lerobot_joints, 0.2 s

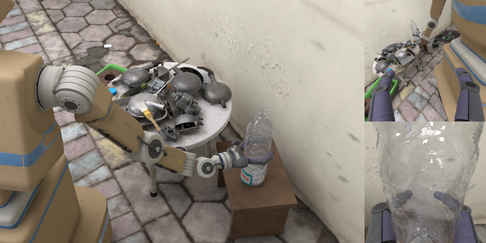R joints 27 26 21 26 36 27 132, 369 -787 26, 50 -86 0, -86 -50 0, 44, tips 0 -35 145, 0 26 144. L joints 39 59 -21 144 -58 14 145, 285 108 246, -2 -89 -45, -98 12 -19, 126, tips 0 75 146, 0 -74 147. Torso joints 101. Camera -688 -665 1112, 72 12 -68, 15 -99 -1
{"right_j1.pos": 27.3, "right_j2.pos": 25.8, "right_j3.pos": 20.7, "right_j4.pos": 26.2, "right_j5.pos": 35.8, "right_j6.pos": 27.1, "right_j7.pos": 131.6, "right_grip.pos": 35, "right_thumb_x.pos": 0.0, "right_thumb_y.pos": -35.4, "right_thumb_z.pos": 144.7, "right_index_x.pos": 0.0, "right_index_y.pos": 25.7, "right_index_z.pos": 144.2, "left_j1.pos": 39.1, "left_j2.pos": 59.3, "left_j3.pos": -20.6, "left_j4.pos": 144.3, "left_j5.pos": -57.9, "left_j6.pos": 13.7, "left_j7.pos": 145.1, "left_grip.pos": 100, "left_thumb_x.pos": 0.0, "left_thumb_y.pos": 74.6, "left_thumb_z.pos": 146.0, "left_index_x.pos": 0.0, "left_index_y.pos": -74.1, "left_index_z.pos": 146.5, "t1.pos": 100.9}

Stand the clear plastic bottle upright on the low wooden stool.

{"right_j1.pos": 27.7, "right_j2.pos": 25.7, "right_j3.pos": 21.0, "right_j4.pos": 25.2, "right_j5.pos": 35.5, "right_j6.pos": 27.6, "right_j7.pos": 131.3, "right_grip.pos": 24, "right_thumb_x.pos": 0.0, "right_thumb_y.pos": -23.5, "right_thumb_z.pos": 143.1, "right_index_x.pos": 0.0, "right_index_y.pos": 10.0, "right_index_z.pos": 140.8, "left_j1.pos": 39.1, "left_j2.pos": 59.3, "left_j3.pos": -20.6, "left_j4.pos": 144.2, "left_j5.pos": -58.0, "left_j6.pos": 13.7, "left_j7.pos": 145.2, "left_grip.pos": 100, "left_thumb_x.pos": 0.0, "left_thumb_y.pos": 74.6, "left_thumb_z.pos": 146.0, "left_index_x.pos": 0.0, "left_index_y.pos": -74.1, "left_index_z.pos": 146.5, "t1.pos": 100.8}
